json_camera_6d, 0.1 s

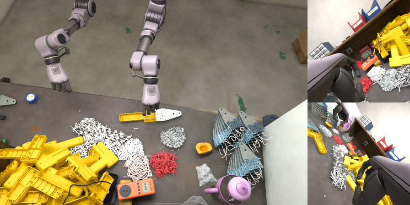R -424 -58 1056, -9 72 69, 55 61 -57, 7, tips 16 31 108, 22 62 110, 5 44 74, -11 40 66, -27 37 60. L -33 44 1016, -4 73 68, 0 -68 74, 4, tips 16 -33 109, 22 -60 110, 5 -44 75, -11 -40 66, -27 -38 59. Base. Camera 1132, 3 -42 -91
{"right": {"position": [-0.424, -0.058, 1.056], "rotation": [0.833, -0.326, 0.447, 0.547, 0.611, -0.573], "gripper": 0.007, "thumb": [0.016, 0.031, 0.108], "index": [0.022, 0.062, 0.110], "middle": [0.005, 0.044, 0.074], "ring": [-0.011, 0.040, 0.066], "little": [-0.027, 0.037, 0.060]}, "left": {"position": [-0.033, 0.044, 1.016], "rotation": [-0.999, -0.031, -0.024, 0.003, -0.678, 0.735], "gripper": 0.004, "thumb": [0.016, -0.033, 0.109], "index": [0.022, -0.060, 0.110], "middle": [0.005, -0.044, 0.075], "ring": [-0.011, -0.040, 0.066], "little": [-0.027, -0.038, 0.059]}, "base": [0.000, 0.000, 0.000]}

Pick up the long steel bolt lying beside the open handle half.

{"right": {"position": [-0.425, -0.048, 1.076], "rotation": [0.833, -0.325, 0.447, 0.546, 0.610, -0.574], "gripper": 0.007, "thumb": [0.016, 0.031, 0.108], "index": [0.022, 0.063, 0.110], "middle": [0.005, 0.044, 0.075], "ring": [-0.011, 0.040, 0.066], "little": [-0.027, 0.037, 0.060]}, "left": {"position": [-0.034, 0.054, 1.036], "rotation": [-0.999, -0.031, -0.025, 0.003, -0.678, 0.735], "gripper": 0.004, "thumb": [0.015, -0.033, 0.109], "index": [0.022, -0.060, 0.110], "middle": [0.005, -0.044, 0.075], "ring": [-0.011, -0.040, 0.066], "little": [-0.027, -0.038, 0.060]}, "base": [0.000, 0.000, 0.000]}
